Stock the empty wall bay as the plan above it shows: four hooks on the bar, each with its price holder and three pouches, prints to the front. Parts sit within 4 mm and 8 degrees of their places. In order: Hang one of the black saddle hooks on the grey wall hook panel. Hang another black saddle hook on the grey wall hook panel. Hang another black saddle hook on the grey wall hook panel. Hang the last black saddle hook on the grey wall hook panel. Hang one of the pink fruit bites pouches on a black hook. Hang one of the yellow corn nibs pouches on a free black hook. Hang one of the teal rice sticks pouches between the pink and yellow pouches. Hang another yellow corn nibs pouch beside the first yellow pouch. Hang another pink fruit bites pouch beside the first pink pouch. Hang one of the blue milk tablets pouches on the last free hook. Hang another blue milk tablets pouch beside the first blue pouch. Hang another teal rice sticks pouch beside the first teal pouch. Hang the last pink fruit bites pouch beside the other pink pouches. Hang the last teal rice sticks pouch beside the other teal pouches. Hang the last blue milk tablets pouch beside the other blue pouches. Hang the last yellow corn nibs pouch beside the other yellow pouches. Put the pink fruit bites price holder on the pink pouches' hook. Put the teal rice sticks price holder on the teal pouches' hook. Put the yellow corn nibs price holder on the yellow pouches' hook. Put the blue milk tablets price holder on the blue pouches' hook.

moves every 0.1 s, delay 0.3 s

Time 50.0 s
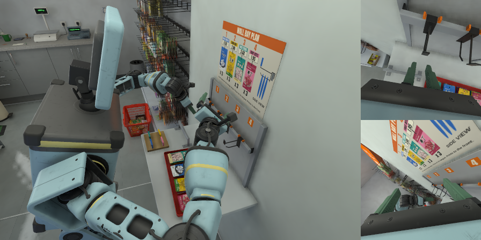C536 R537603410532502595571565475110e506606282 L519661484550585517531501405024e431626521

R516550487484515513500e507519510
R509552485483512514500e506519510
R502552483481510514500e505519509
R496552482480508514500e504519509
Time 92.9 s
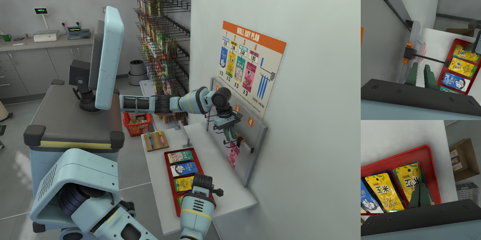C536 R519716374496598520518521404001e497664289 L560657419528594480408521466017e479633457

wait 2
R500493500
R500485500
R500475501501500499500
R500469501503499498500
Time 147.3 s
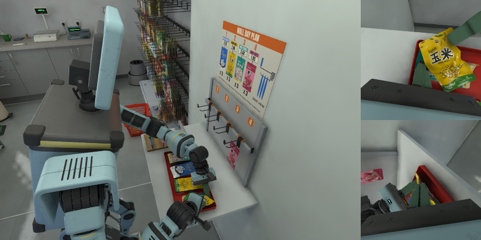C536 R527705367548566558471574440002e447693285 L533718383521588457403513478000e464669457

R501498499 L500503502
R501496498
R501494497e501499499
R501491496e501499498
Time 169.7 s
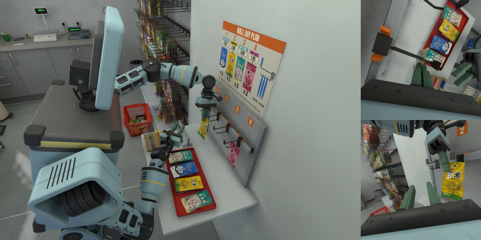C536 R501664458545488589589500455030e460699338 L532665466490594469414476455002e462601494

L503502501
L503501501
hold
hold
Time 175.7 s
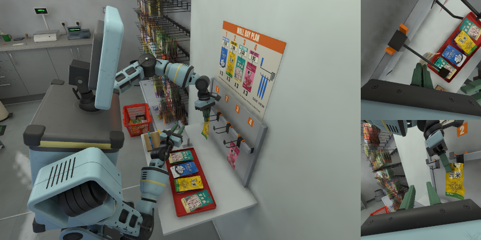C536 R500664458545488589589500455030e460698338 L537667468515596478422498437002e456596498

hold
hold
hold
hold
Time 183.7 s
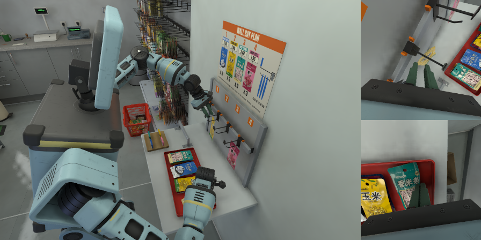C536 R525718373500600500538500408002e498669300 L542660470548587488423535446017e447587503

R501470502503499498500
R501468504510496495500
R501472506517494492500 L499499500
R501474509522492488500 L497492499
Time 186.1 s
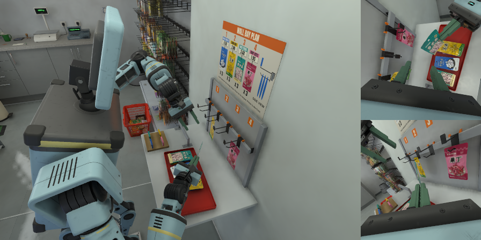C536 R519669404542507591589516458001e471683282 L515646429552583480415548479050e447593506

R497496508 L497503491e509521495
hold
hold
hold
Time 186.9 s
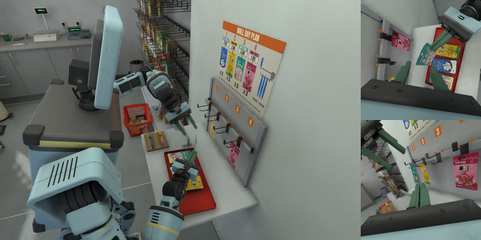C536 R517666409541495591591510459001e469687288 L512648423553582479415551483050e454612505

hold
hold
hold
L503500500500503504500
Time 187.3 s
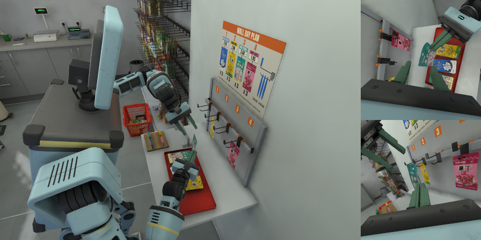C536 R517666409541495591591510459001e469687288 L512648423553582479415550483050e454612505

L506501500501507510500
L510501499502511518500
L514501500503515524500
L515500500502516526500
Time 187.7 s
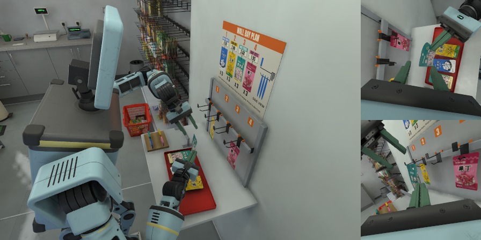C536 R517666409541495591591510459001e469687288 L513648423551583478414549484050e454612505

L514500500502516526500
L510503499502515522500
L507508498501512517500
L503517496501507511500
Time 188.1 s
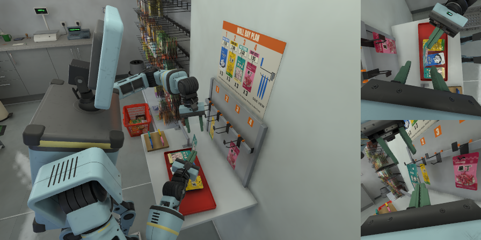C536 R517666409541495591591510459001e469687288 L519648423512596474401514507050e462611497

L500523495
L498522495
L498515497500500500460
L499508498500500500460
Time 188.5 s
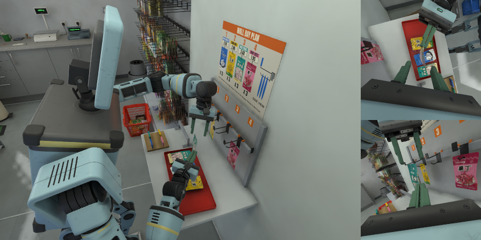C536 R517666409541495591591510459001e469687288 L521652422486596475403492522050e470613484

L500502499500500499460
L500500500
hold
hold
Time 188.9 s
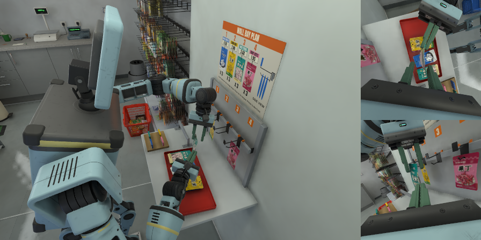C536 R517666409541495591591510459001e469687288 L521659420485596475403491522032e471616484

L500500500500500500495
hold
hold
hold
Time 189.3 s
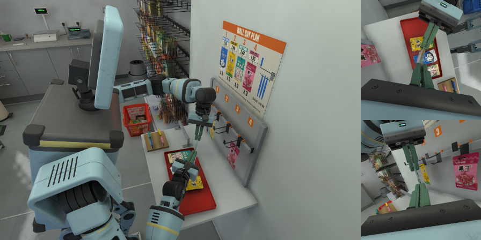C536 R517666409541495591591510459001e469687288 L521659420486596475403492522002e471616484

hold
hold
hold
R500500500500500500528
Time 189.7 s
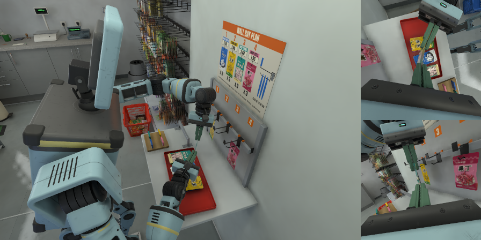C536 R517666409541495591591510459001e469687288 L520659420486596475403492522002e471616484

R500500499 L500500501500499501500
R498500496 L501500503501497501500
R496501492 L502501506501493500500
R491500488501500499500 L504502511502487500500e496496508
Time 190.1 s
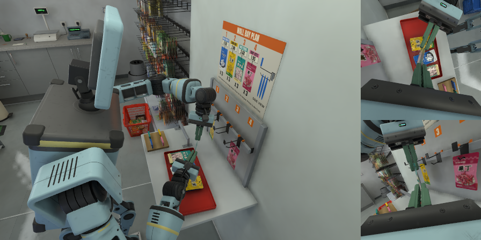C536 R517666409541495591591510459011e469687288 L520659420486596475403491522002e471616484

R487500489501501497500 L505504515502482501500e494496511
R487499503501502495500 L505505518502478501500
R488497520501502494500e492516523 L506506520502475501500
R492497534500502495500 L507508520502473501500
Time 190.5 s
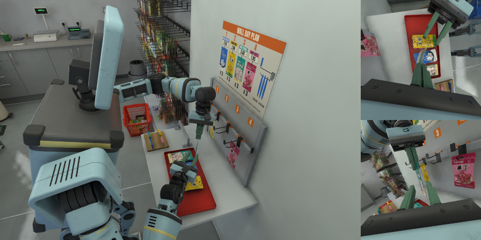C536 R515666405541494591591509459029e467686285 L522660424488596476401490508002e470616486

R495497541500502496500 L508510519501472502500
R496497543501501497500e505514545 L510509517501472502500
R497497541501501498500e506509542 L512508515501473501500
R498498532 L514506512500476500500
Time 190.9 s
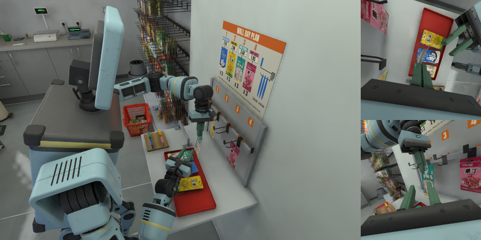C536 R510665415544490589590503456029e463692293 L524662432496597476405488470002e466616492

R499499522500500499500 L514505508499480501500e500495500
R499500510 L511504503500487501500e500473496
R499500503 L508501503500491500500e499456493
L505498504500494499500e498467495
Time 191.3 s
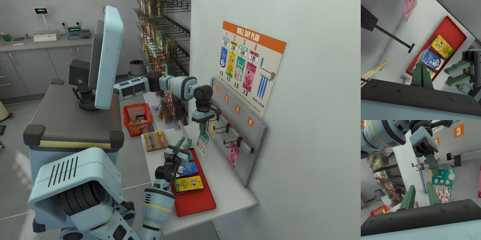C536 R509664431545488589589501455029e464697311 L529666438503597476423487437002e464617494

L502499504e499487498
Le500499500
hold
hold
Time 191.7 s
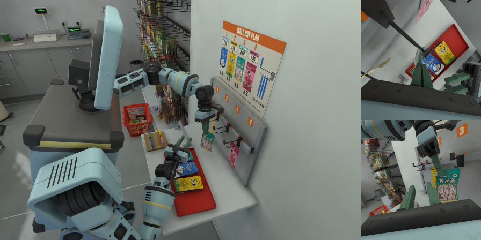C536 R509664432545488589589500455029e464697313 L532667439506597476432486428002e464604492

hold
hold
hold
hold
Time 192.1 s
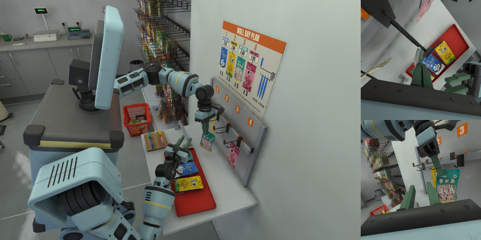C536 R509664432544488589589500455029e464697313 L533667440506597476432486428002e464604492

hold
hold
hold
hold
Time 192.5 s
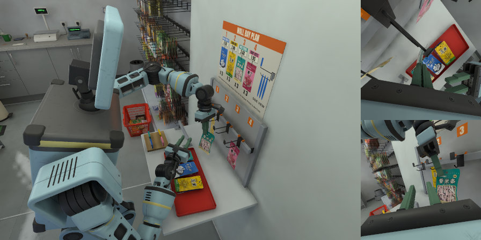C536 R509664432544488589589500455029e464697313 L533667440506597476432486428002e464604492

L502498498499502501500
L505496497498506502500
L509493495498510503500
L512491494497512503500
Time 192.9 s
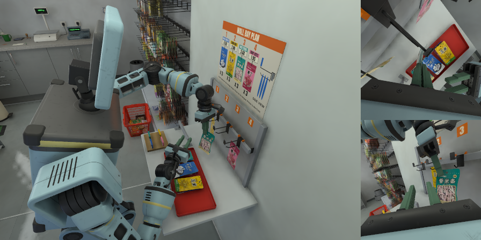C536 R509664432544488589589500455029e464697313 L533666440505597476431486429002e464604492

L512492495497511503500
L511494498498508502500
L508496500499504501500
L504499501
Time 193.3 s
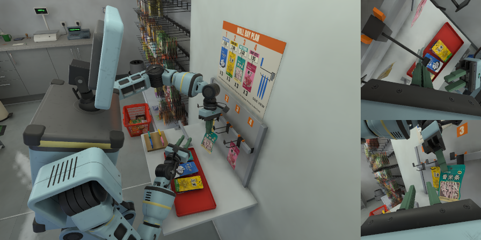C536 R509664432545488589589500455029e464697313 L537663438497596472423480440002e468606487

hold
hold
hold
hold
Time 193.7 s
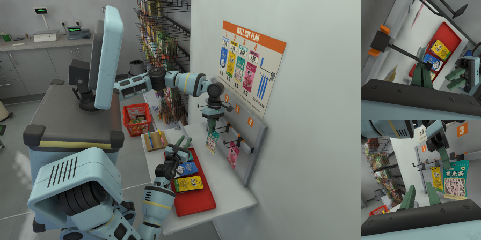C536 R509664432544488589589500455029e464697313 L540662438494595471420478444002e471607482

hold
hold
hold
hold
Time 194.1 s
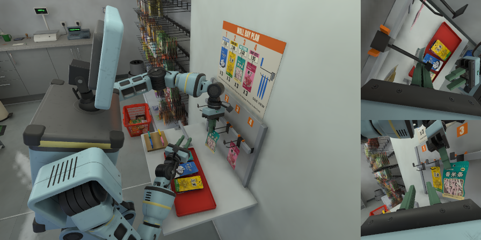C536 R509664432544488589589500455029e464697313 L540662438494595471420478444002e471607482

hold
hold
hold
hold
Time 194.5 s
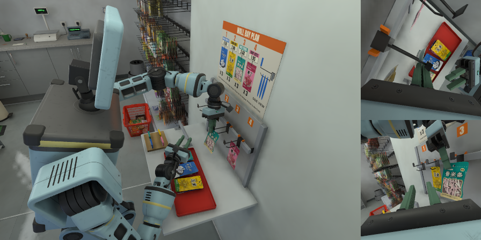C536 R509664432544488589589500455029e464697313 L540662438494595471420478444002e471607482

hold
hold
hold
hold
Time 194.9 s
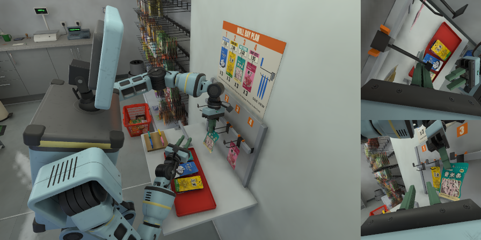C536 R509664432544488589589500455029e464697313 L540662438494595471420478444002e471607482

hold
hold
hold
L501499500
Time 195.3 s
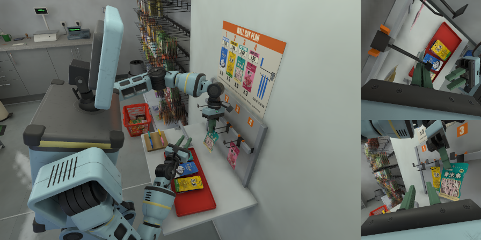C536 R509664432544488589589500455029e464697313 L540662438494595471420478444002e471607482

L502498500
L502498499
L502498500
hold
hold
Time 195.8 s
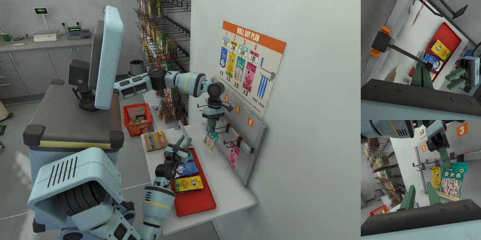C536 R509664432544488589589500455029e464697313 L540662438494595471420478444002e471607482

hold
hold
hold
hold
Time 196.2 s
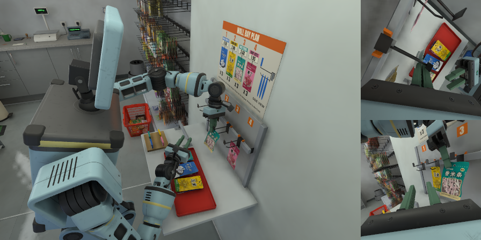C536 R509664432544488589589500455029e464697313 L540661438494595471420478444002e471607481

hold
hold
hold
hold
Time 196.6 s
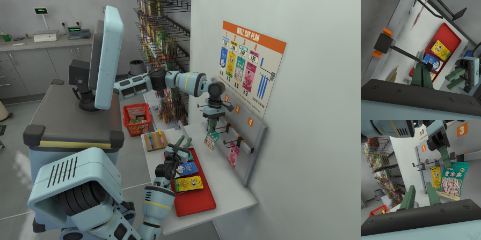C536 R509664432544488589589500455029e464697313 L540661438494595471420478444002e471607481

hold
hold
L501500500
L501500501
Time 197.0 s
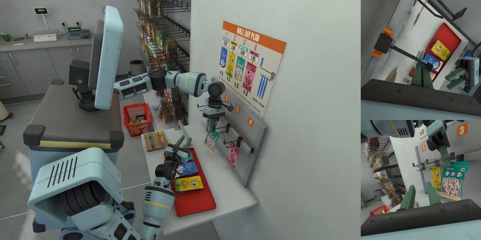C536 R509664432544488589589500455029e464697313 L540661438494595471420478444002e471607481

L502501502
L503501502
L503501501
L503501501
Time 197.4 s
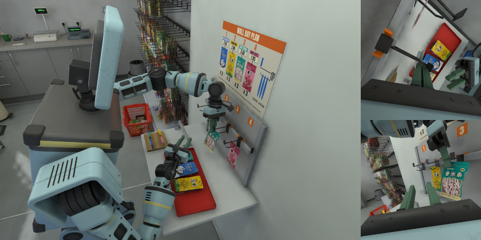C536 R509664432544488589589500455029e464697313 L541661438494595471420478444002e471607481

L504502501500499499500
L504503501501498498500
L504503502501497498500
L504502501501497498500
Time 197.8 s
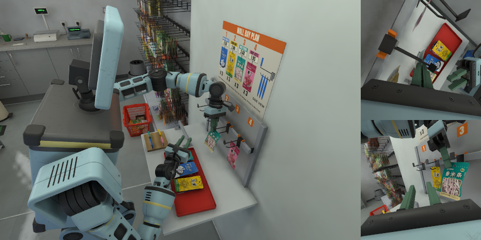C536 R509664432544488589589500455029e464697313 L542662439494595471420478444002e472608480

L502502500501498498500
L501501500501499499500
hold
hold
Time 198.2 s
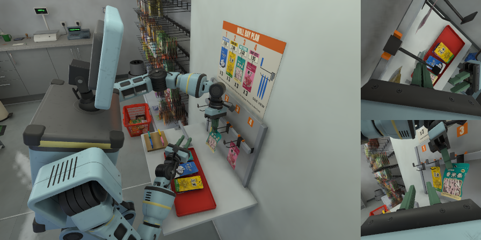C536 R509664432544488589589500455029e464697313 L544663439498596472421481441002e472608480

hold
hold
R502504494495501508495 L502501501501500497500
R504510487488501517500 L504502502502501493500
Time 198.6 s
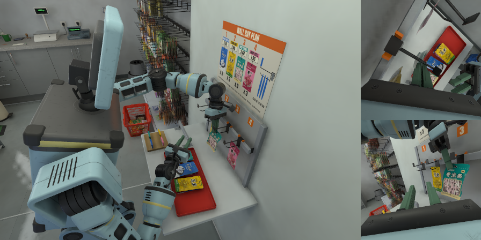C536 R509664432544488589589500455029e464697313 L544663439499596472422482440002e472608480

R505516480482502525500 L507503503503502490500
R505522474478503532500e543474485 L509503503503503489500e494494509
R505528470474506537500e551466490 L511503504504505488500
R505533466470511539500e547466502 L513501505505507487500
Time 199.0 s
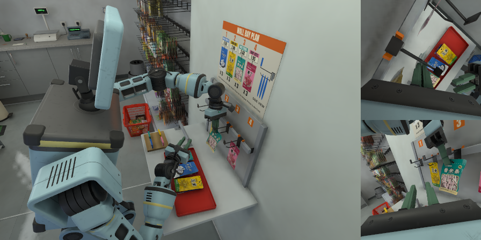C536 R509665431546496589589505454024e469695310 L544664439502596473421485440002e471607482

R505537464468515539500e535475516 L513500505505508487500
R504540464466518538500e525484526 L513500505505508487500
R503542465465520535500e519489533 L512500504504507489500
R503541466464522531500e522482530 L509499504503505491510
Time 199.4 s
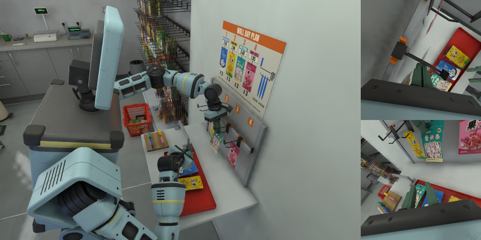C536 R512678417539554574573530439024e488682307 L549665441519596479416505447002e469606485

R502536471468520525500e525474521 L504500502502503495506
R503526479475515517500e522474514 L501500500501501498506
R502515488485509510500e513483509 L498501498
R501506495494504504500e505493504 L497501498500500500505
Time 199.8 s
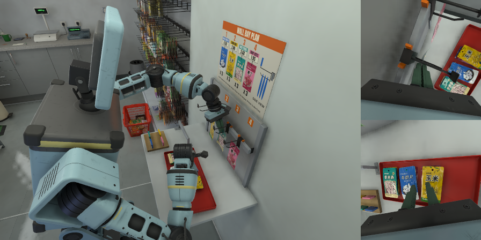C536 R513696402514596526537519409024e497676318 L554665443532593482413522456005e468605487

R500501499 L497500499
L497501499
L497498499
L497494501
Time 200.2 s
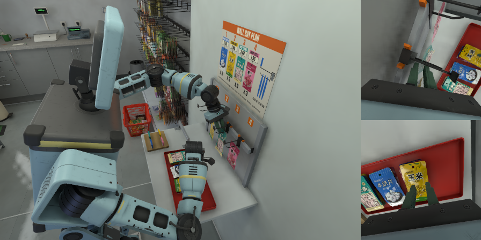C536 R514703396500600500521500402024e503668321 L554665443534593482413524457017e467605488

L495488502
L493482503
L493482503
L495487503
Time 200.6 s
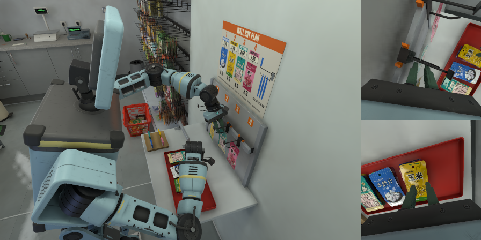C536 R514703396500600500521500402024e503668321 L553665442534593482413524457017e467604488

L498493502
hold
L500500500
hold
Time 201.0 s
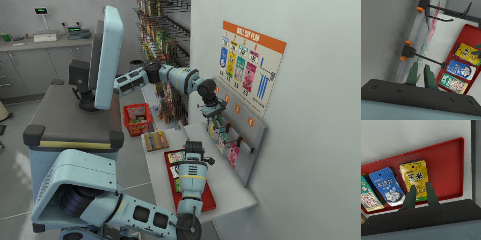C536 R514703396500600500521500402024e503668321 L550657444534592482413524457017e464601491

hold
hold
hold
hold
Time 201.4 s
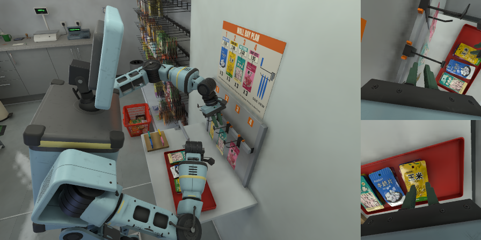C536 R514703396500600500521500402024e503668321 L550657444534593482413524457017e464601491

hold
hold
hold
hold
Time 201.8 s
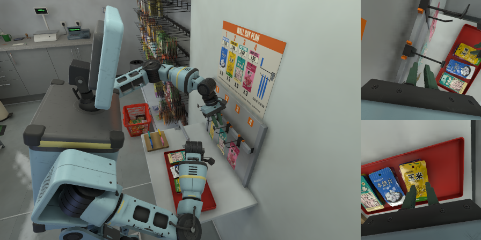C536 R514703396500600500521500402024e503668321 L550657444534593482413524457017e464601491

hold
hold
hold
hold
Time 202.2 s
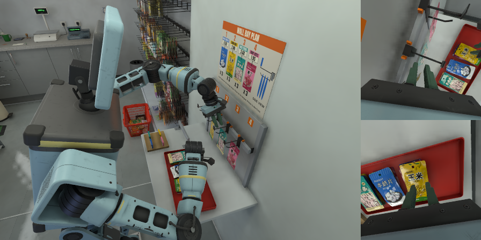C536 R514703396500600500521500402024e503668321 L550657444534593482413524457017e464601491

hold
hold
hold
hold
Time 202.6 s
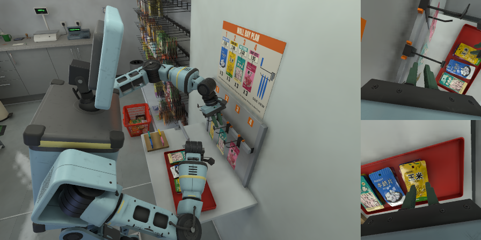C536 R514703396500600500521500402024e503668321 L550657444534593482413524457017e464601491

R496506503500501500500e502497501
R493513507500502500500e504495501
R491517508500502500500e504496503
R490519508500502500500e502498504
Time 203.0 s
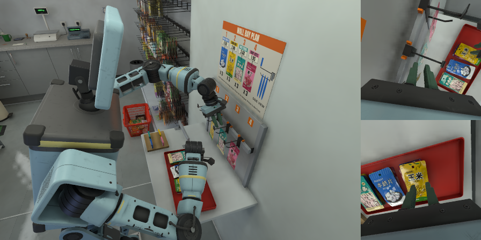C536 R514703396500600500521500402024e503668321 L550657444534593482413524457017e464601491

R493516505500502500500e500500502 L500499500
R497512500
R500508494
R503503489
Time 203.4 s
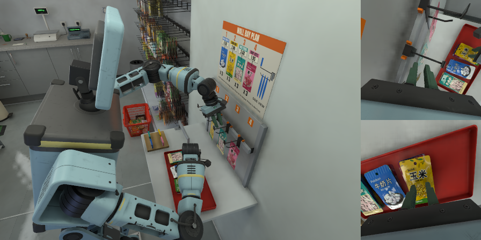C536 R510710399500600500518500402024e505667322 L550657444534593482413523457017e464601491

R504500487
R503500486
R502501488
R502501491
